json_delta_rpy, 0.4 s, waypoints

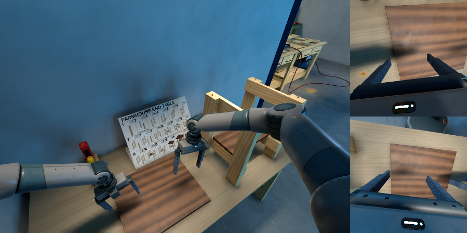R 623 -248 186, -14 18 -97, -14 97 20, 128. L 593 76 116, 4 -19 -98, 24 -95 20, 128. Base. Head -18 37. Camera 141 -28 923, 75 -24 -61, -31 -95 0

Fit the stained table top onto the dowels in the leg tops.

{"right": {"position": {"x": 56.4, "y": -5.1, "z": -86.4}, "rotation": {"roll": 1.6, "pitch": -6.2, "yaw": 4.1}}, "left": {"position": {"x": 4.8, "y": -0.1, "z": -37.7}, "rotation": {"roll": -0.3, "pitch": -0.6, "yaw": -0.2}}, "base": {"forward": 0.2, "left": -0.2, "turn_left": 0.0}, "head": {"pan": 0.1, "tilt": 0.1}}
